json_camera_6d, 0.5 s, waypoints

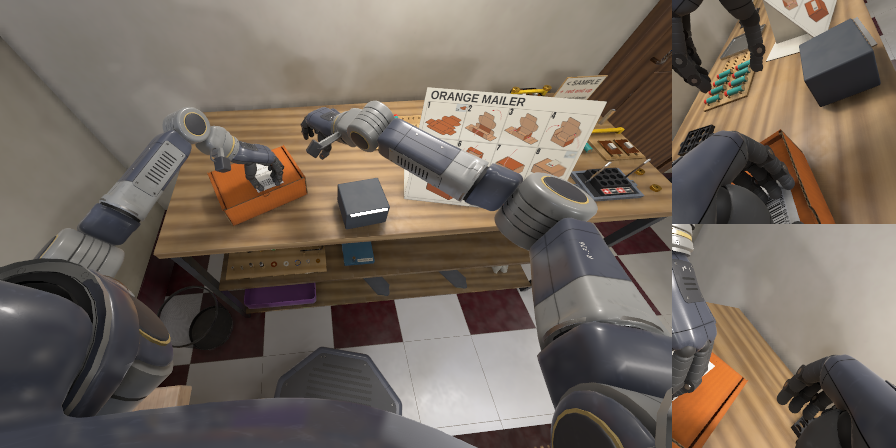R -54 -206 677, -21 27 94, -56 -82 11, 52, tips 15 13 124, 21 80 125, 4 80 125, -13 81 122, -28 83 109. L -184 -110 709, 4 59 80, -85 44 -28, 29, tips 15 -25 124, 21 -69 125, 4 -69 125, -13 -70 122, -27 -72 109. Base. Head 9 57. Camera 628, 0 -54 -84
{"right": {"position": [-0.054, -0.206, 0.677], "rotation": [-0.805, 0.500, -0.320, -0.557, -0.823, 0.115], "gripper": 0.052, "thumb": [0.015, 0.013, 0.124], "index": [0.021, 0.080, 0.125], "middle": [0.004, 0.080, 0.125], "ring": [-0.013, 0.081, 0.122], "little": [-0.028, 0.083, 0.109]}, "left": {"position": [-0.184, -0.110, 0.709], "rotation": [0.518, 0.674, -0.527, -0.854, 0.439, -0.278], "gripper": 0.029, "thumb": [0.015, -0.025, 0.124], "index": [0.021, -0.069, 0.125], "middle": [0.004, -0.069, 0.125], "ring": [-0.013, -0.070, 0.122], "little": [-0.027, -0.072, 0.109]}, "base": [0.000, 0.000, 0.000], "head": [0.161, 0.999]}

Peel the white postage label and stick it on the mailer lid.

{"right": {"position": [-0.055, -0.207, 0.677], "rotation": [-0.804, 0.500, -0.321, -0.557, -0.823, 0.115], "gripper": 0.052, "thumb": [0.015, 0.013, 0.124], "index": [0.021, 0.080, 0.125], "middle": [0.004, 0.080, 0.125], "ring": [-0.013, 0.080, 0.121], "little": [-0.028, 0.083, 0.109]}, "left": {"position": [-0.236, -0.113, 0.636], "rotation": [0.517, 0.671, -0.531, -0.855, 0.436, -0.280], "gripper": 0.063, "thumb": [0.015, -0.008, 0.124], "index": [0.021, -0.086, 0.125], "middle": [0.004, -0.086, 0.125], "ring": [-0.013, -0.086, 0.121], "little": [-0.027, -0.088, 0.110]}, "base": [0.000, 0.000, 0.000], "head": [0.160, 0.999]}
